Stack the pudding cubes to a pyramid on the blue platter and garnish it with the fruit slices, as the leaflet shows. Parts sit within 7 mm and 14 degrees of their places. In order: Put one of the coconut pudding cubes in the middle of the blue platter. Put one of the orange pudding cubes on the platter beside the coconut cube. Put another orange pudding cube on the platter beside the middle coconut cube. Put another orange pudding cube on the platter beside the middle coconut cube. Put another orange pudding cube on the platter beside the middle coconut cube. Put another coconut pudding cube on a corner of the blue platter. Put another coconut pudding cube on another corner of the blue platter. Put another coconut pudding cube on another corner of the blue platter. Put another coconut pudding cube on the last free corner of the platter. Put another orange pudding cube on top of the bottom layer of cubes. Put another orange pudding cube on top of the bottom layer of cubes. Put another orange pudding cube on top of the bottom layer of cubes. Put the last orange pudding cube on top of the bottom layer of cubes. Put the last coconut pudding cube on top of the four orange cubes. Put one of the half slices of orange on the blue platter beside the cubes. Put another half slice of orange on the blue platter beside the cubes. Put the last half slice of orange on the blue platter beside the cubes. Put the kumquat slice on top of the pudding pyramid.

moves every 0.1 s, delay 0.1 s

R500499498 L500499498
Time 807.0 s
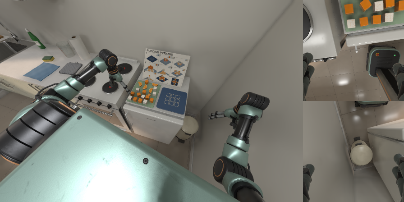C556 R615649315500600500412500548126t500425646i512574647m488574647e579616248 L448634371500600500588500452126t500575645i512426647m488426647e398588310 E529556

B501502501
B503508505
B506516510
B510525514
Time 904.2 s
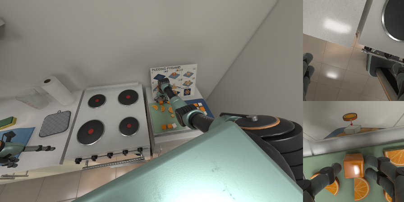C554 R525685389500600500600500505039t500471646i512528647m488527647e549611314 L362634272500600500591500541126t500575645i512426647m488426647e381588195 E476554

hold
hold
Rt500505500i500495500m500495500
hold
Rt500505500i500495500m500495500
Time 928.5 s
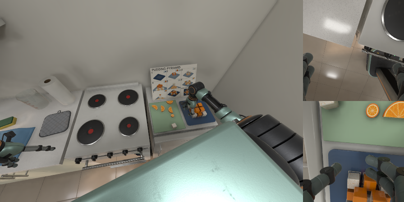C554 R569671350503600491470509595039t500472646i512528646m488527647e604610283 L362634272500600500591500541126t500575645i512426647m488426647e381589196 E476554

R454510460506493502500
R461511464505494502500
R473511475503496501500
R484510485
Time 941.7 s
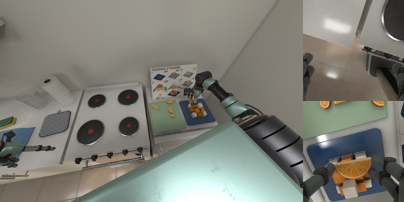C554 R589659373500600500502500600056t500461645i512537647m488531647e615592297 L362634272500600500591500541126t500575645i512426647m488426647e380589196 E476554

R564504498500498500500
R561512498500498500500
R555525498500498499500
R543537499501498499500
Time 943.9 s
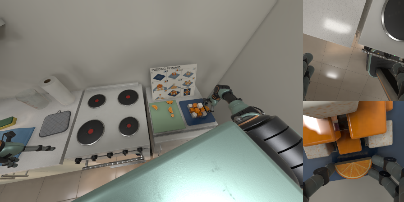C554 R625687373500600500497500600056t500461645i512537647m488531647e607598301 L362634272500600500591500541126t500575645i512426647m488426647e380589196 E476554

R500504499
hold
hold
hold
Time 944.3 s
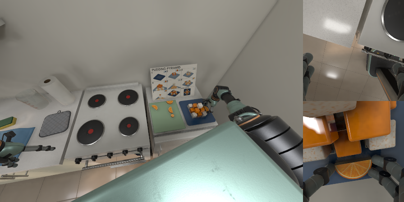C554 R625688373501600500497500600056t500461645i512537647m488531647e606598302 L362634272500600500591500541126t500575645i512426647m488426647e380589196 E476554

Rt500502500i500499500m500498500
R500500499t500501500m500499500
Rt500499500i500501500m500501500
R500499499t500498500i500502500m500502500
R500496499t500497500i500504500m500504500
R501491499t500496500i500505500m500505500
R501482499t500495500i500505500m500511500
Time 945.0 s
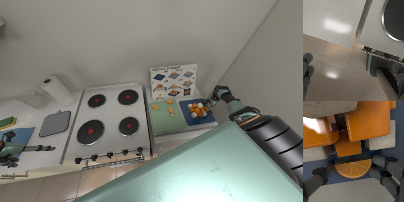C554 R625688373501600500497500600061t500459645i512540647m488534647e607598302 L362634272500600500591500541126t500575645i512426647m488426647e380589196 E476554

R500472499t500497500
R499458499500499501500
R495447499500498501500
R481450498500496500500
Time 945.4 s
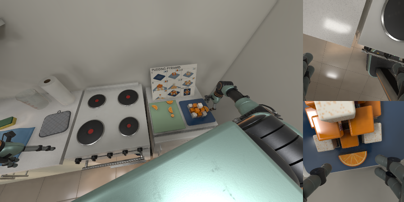C554 R624671373500600501496499600071t500455645i512544647m488544647e617588297 L362634272500600500591500541126t500575645i512426647m488426647e380589196 E476554

R465460498500495500500
R449480497499495501500
R438496498499495501500
R434510498500494501500
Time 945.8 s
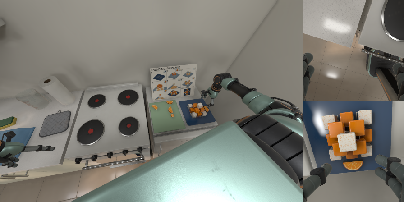C554 R605662372500600500489500599072t500455645i512544647m488544647e619586296 L362634272500600500591500541126t500575645i512426647m488426647e380589196 E476554

R436515498500494501500
R435517497500494500500
R436517498500494500500
R437518498500493500500
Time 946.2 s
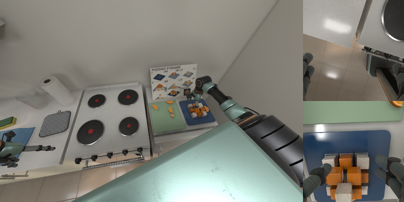C554 R578669372500600500480500598072t500455645i512544647m488544647e603605296 L362634272500600500591500541126t500575645i512426647m488426647e380589196 E476554

R437519497500494500500
R442522497500495500500
R451524498500496500500
R468522498500497500500
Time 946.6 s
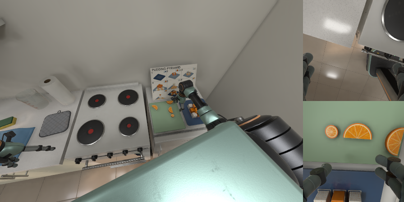C554 R555678371500600500473501596072t500455645i512544647m488544647e581618296 L362634272500600500591500541126t500575645i512426647m488426647e381589196 E476554

R485517499501498500500
R496509499
hold
hold
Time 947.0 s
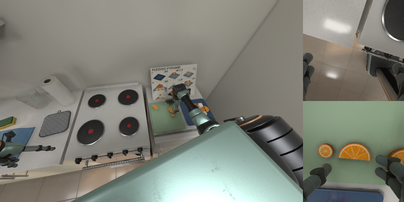C554 R550683371500600500471500596072t500455645i512544647m488544647e576620295 L362634272500600500591500541126t500575645i512426647m488426647e381588196 E476554

hold
hold
hold
hold
R502500499
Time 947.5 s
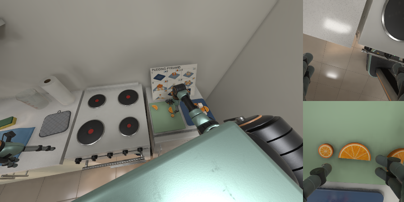C554 R550683371500600500471500596072t500455645i512544647m488544647e576620295 L362634272500600500591500541126t500575645i512426647m488426647e381589196 E476554

hold
hold
R501499500
hold
R501501500
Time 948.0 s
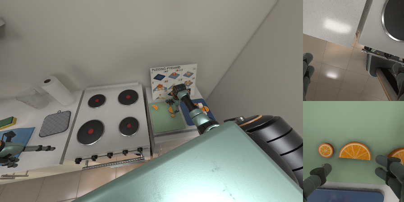C554 R551683371500600500471500596072t500455645i512544647m488544647e576620295 L362634272500600500591500541126t500575645i512426647m488426647e381589196 E476554

R501505501500502500500
R501509501
R500511501
R500511500
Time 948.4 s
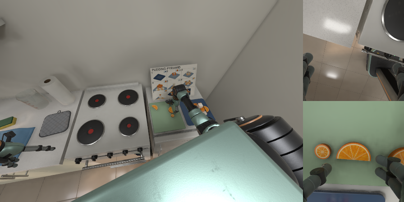C554 R551686372500600500473500596072t500455645i512544647m488544647e575620296 L362634272500600500591500541126t500575645i512426647m488426647e381589196 E476554

R500508499
R499505499
R496502498
R494500498
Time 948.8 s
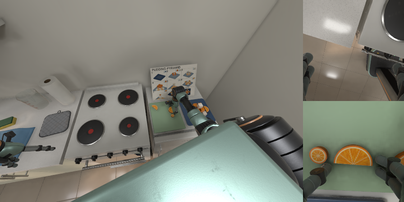C554 R550689372500600500473500596072t500455645i512544647m488544647e573620296 L362634272500600500591500541126t500575645i512426647m488426647e381589196 E476554

R493499498
R495499499
hold
hold
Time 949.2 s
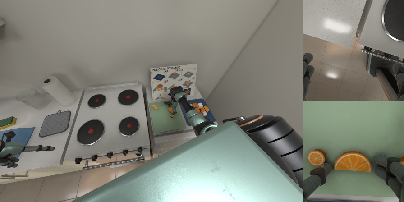C554 R548689371500600500473500596072t500455645i512544647m488544647e571621296 L362634272500600500591500541126t500575645i512426647m488426647e381589196 E476554

hold
Rt500505500i500495500m500495500
hold
Rt500505500i500495500m500495500
Rt500505500i500495500m500495500
Rt500505500i500495500m500495500
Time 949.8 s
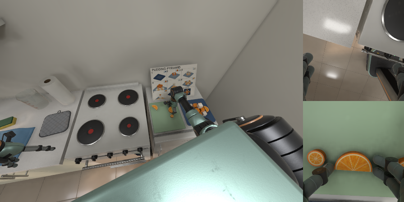C554 R548689371500600500473500596062t500460645i512539647m488539647e571621296 L362634272500600500591500541126t500575645i512426647m488426647e381589196 E476554

Rt500499500i500495500m500500499
Rt500499500i500495500
Ri500495500
Ri500495500
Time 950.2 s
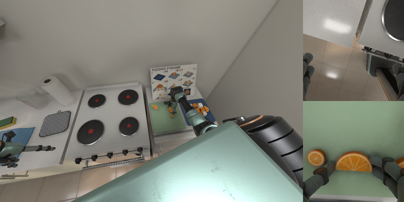C554 R548689371500600500473500596059t500460646i512534647m488539646e571621296 L362634272500600500591500541126t500575645i512426647m488426647e381589196 E476554

R500499499t500503500i500499500m500498501
Rt500505499m500497500
Ri500499499
R501496499t500504500i500497499
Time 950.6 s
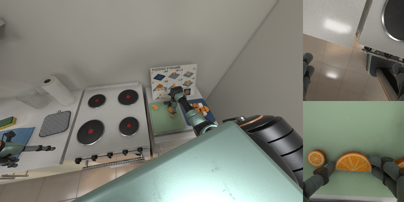C554 R547689371500600500473500596057t500461645i512533647m488538646e571621296 L362634272500600500591500541126t500575645i512426647m488426647e381589196 E476554

R502489499m500497500
R512484498
R528483495
R543486493
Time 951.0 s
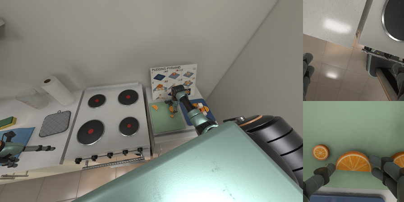C554 R553684370501600500473500596057t500461646i512533646m488538646e578620294 L362634272500600500591500541126t500575645i512426647m488426647e381588196 E476554

R552489492500499501500
R555494491
R553498491500499500500
R543501493500499500500
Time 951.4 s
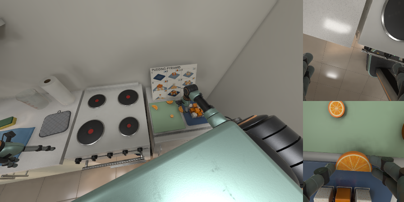C554 R573681367500600501472499596057t500461646i512533646m488538646e597612292 L362634272500600500591500541126t500575645i512426647m488426647e380589196 E476554

R529505495
R515506497
R505503498
hold
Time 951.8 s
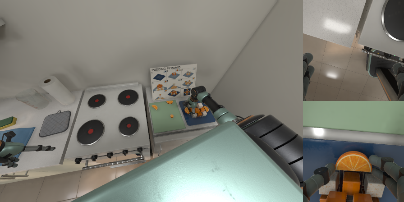C554 R581683366500600501471499596057t500461646i512533646m488538646e602608291 L362634272500600500591500541126t500575645i512426647m488426647e381589196 E476554

R501499499
hold
R501503499
R501509498
R501512498
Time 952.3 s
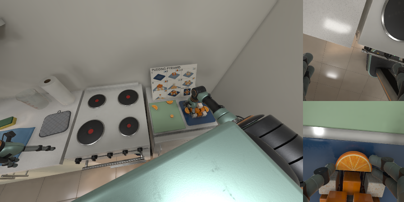C554 R582684366500600500471500596057t500461646i512533646m488538646e602609290 L362634272500600500591500541126t500575645i512426647m488426647e381589196 E476554

R500510499
R500506499
hold
hold
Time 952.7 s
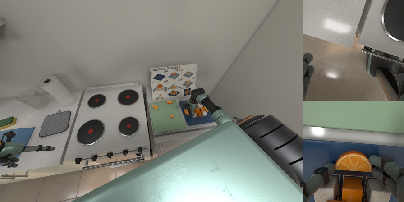C554 R582688366500600500471500596057t500461646i512533646m488538646e600610290 L362634272500600500591500541126t500575645i512426647m488426647e381589196 E476554

hold
R501500499t500502500i500499500m500499500
Rt500499500i500499500m500499500
Rt500498500i500502500m500502500
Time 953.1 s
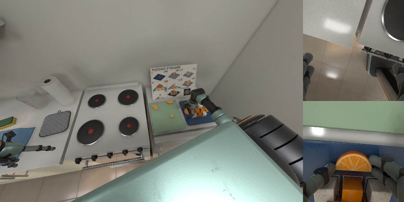C554 R582688366500600500471500596057t500461646i512533646m488538647e600610290 L362634272500600500591500541126t500575645i512426647m488426647e381589196 E476554

R500499499t500497500i500503500m500503500
R500496499t500496500i500505500m500505500
R500492499t500495500i500509500m500505500
R498486500t500497500i500508500
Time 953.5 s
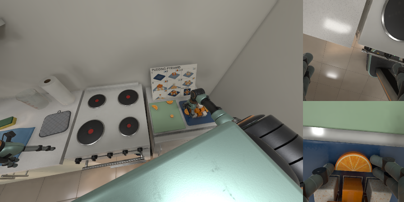C554 R582687366500600501471499596065t500457646i512537647m488541647e601610290 L362634272500600500591500541126t500575645i512426647m488426647e381589196 E476554

R491481501500499500500
R474482504500496500500
R456487506499494500500
R440492509499491500500
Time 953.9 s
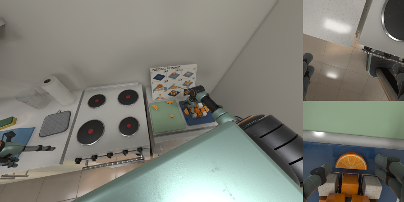C554 R574681367500600500468499595071t500455646i512543646m488544646e596612292 L362634272500600500591500541126t500575645i512426647m488426647e380589196 E476554

R433496510500490500500
R431499510500489500500
R432499510500489500500
R433499510500489500500
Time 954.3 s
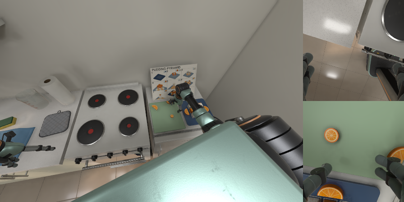C554 R547680371500600500454500589071t500455646i512543646m488544646e571620297 L362634272500600500591500541126t500575645i512426647m488426647e381589196 E476554

R435499509501490500500
R436501509501491500500
R444504508500492500500
R460506506500494500500
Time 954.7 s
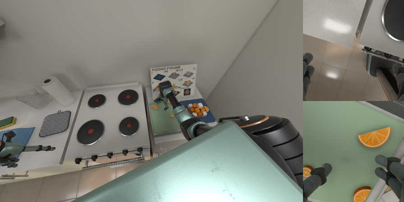C554 R520680375500600500442500582071t500455646i512543646m488544646e548619302 L362634272500600500591500541126t500575645i512426647m488426647e381588196 E476554

R476507503500496500500
R492505501
R499501500
hold
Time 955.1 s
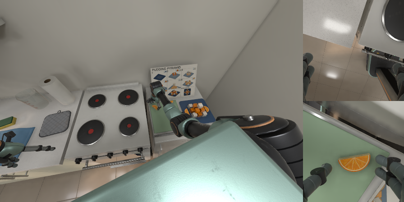C554 R511683377501600499438501579071t500455646i512543646m488544646e542616304 L362634272500600500591500541126t500575645i512426647m488426647e381588195 E476554

R501499499
R501501499
R501507500
R502513500
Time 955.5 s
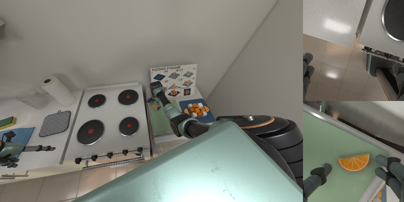C554 R511683377500600500438501579071t500455646i512543646m488544646e542617304 L362634272500600500591500541126t500575645i512426647m488426647e381588196 E476554

R502514499
R502512499
R501506499
hold
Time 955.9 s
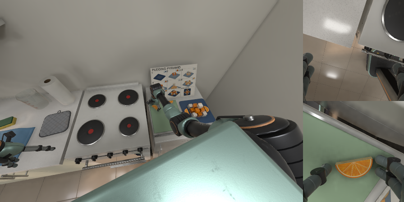C554 R511689377500600499438501579071t500455646i512543646m488544646e542616305 L362634272500600500591500541126t500575645i512426647m488426647e381588195 E476554

hold
Rt500505500i500495500m500495500
hold
Rt500505500i500495500m500495500
Rt500505500i500495500m500495500
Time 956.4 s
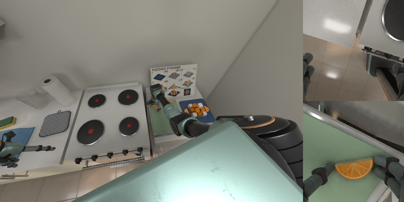C554 R511689377500600500438501579063t500459646i512540646m488540647e542616305 L362634272500600500591500541126t500575645i512426647m488426647e381588196 E476554

Rt500505500i500495500m500495500
Rt500500499i500500501m500495500
Rt500499500i500501500m500495500
Rm500495500
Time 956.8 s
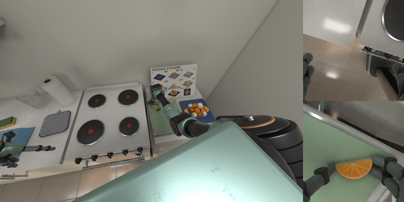C554 R511689377500600500438501579059t500461645i512539647m488535647e542616305 L362634272500600500591500541126t500575645i512426647m488426647e381588196 E476554

Rm500495500
Rt500504500i500498500m500499500
Rt500505500i500497500
Rt500505499
R502496500m500497499
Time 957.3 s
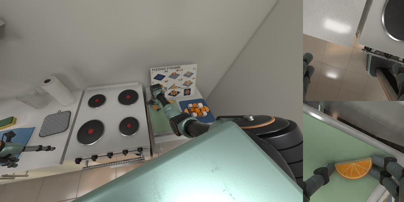C554 R511689377500600499438501579057t500461646i512538647m488533647e542616305 L362634272500600500591500541126t500575645i512426647m488426647e381588196 E476554

R503490500501499500500i500497499
R512485501501496500500
R528484503500492500500i500497500m500497500
R546485506499488500500
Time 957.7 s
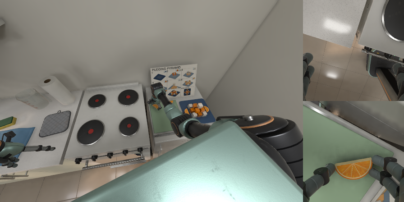C554 R516684378500600500434500575057t500461645i512538646m488533646e546617304 L362634272500600500591500541126t500575645i512426647m488426647e381588196 E476554

R558489508499485500500
R565492510500482500500
R566495509500481500500
R566495510500480500500
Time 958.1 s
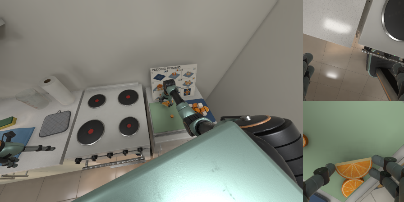C554 R541681381500600500418500557057t500461645i512538647m488533647e564617305 L362634272500600500591500541126t500575645i512426647m488426647e381588195 E476554

R564495509500480500500
R565495509500479500500
R565496509500479500500
R566496509500480500500
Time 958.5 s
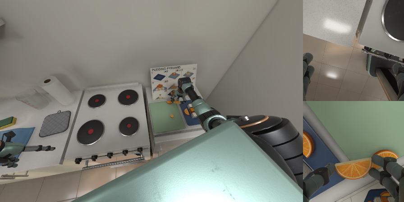C554 R567679386500600500405500530057t500461645i512538647m488533647e581611308 L362634272500600500591500541126t500575645i512426647m488426647e381588196 E476554

R566496509500481500500
R562499509500482499500
R557503508500484499500
R545508506500487499500
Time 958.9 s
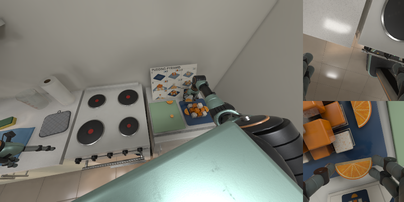C554 R593679390500600500400500505057t500461645i512538647m488533647e589603312 L362634272500600500591500541126t500575645i512426647m488426647e380589196 E476554

R527511503500492500500
R511510500500496500500
hold
hold
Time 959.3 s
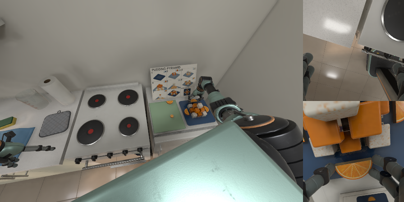C554 R600683391500600499400500497057t500461645i512538647m488533647e589600316 L362634272500600500591500541126t500575645i512426647m488426647e381589195 E476554

R500499499501500499500
hold
hold
R499506499
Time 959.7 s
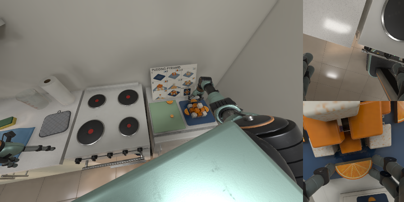C554 R600683391501600500400501497057t500461645i512538647m488533647e589600316 L362634272500600500591500541126t500575645i512426647m488426647e380588196 E476554

R498511499
R499512499500501500500
R500507500
R500503499500500500500
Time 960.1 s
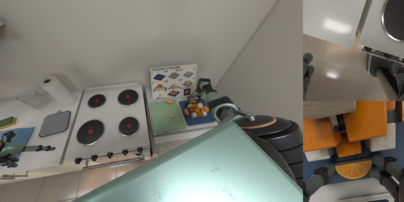C554 R600688391501600500400501498057t500461645i512538647m488533647e585600318 L362634272500600500591500541126t500575645i512426647m488426647e381589196 E476554

hold
hold
hold
R501500499t500503500i500498500m500498500
R501501499t500501500i500499500m500499500
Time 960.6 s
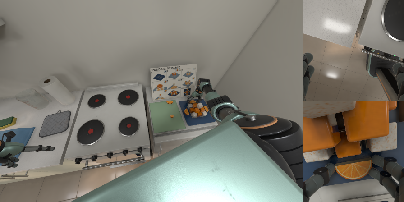C554 R600688391501600500400501498057t500461645i512538647m488533647e585599319 L362634272500600500591500541126t500575645i512426647m488426647e381588196 E476554

Rt500499500i500501500m500501500
R500499499t500498500i500502500m500502500
R500496499t500497500i500504500m500504500
R500492499t500496500i500505500m500505500
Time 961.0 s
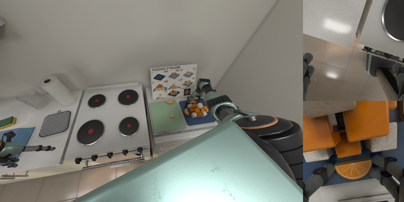C554 R600688391501600500400501498061t500459645i512539647m488534647e585600318 L362634272500600500591500541126t500575645i512426647m488426647e381589196 E476554

R498486499t500496500i500505500m500510500
R493482499500499500500i500503500m500508500
R477482499500497500500
R459486501500495501500
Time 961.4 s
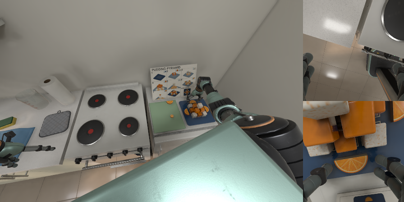C554 R596682391501600500400501496071t500456645i512544647m488543647e588602315 L362634272500600500591500541126t500575645i512426647m488426647e380588196 E476554

R444492502500493501500
R437496503500491500500
R433498503500490500500
R436499502500491501500
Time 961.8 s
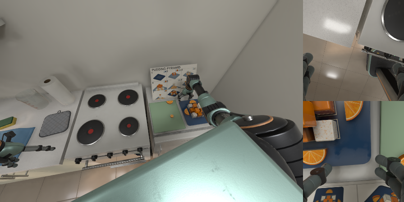C554 R571680392501600500401501484071t500455645i512544647m488544647e578607314 L362634272500600500591500541126t500575645i512426647m488426647e381589196 E476554

R440501502500492501500
R449504501500493500500
R462506501500495500500
R478507500
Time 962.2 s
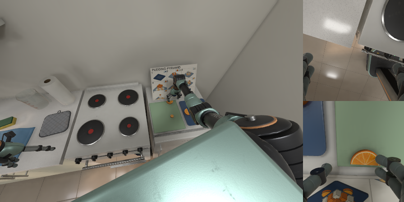C554 R549681393500600500403500474071t500455645i512544647m488544647e564609316 L362634272500600500591500541126t500575645i512426647m488426647e381588196 E476554

R492505500
hold
hold
hold
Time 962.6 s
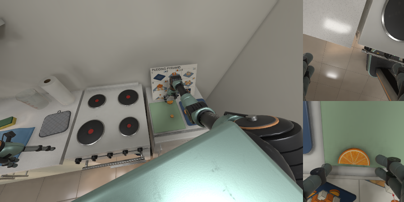C554 R547683394500600500403500474071t500455645i512544647m488544647e561609316 L362634272500600500591500541126t500575645i512426647m488426647e381588195 E476554

R501506499
R500513499
R500515499
R501512499
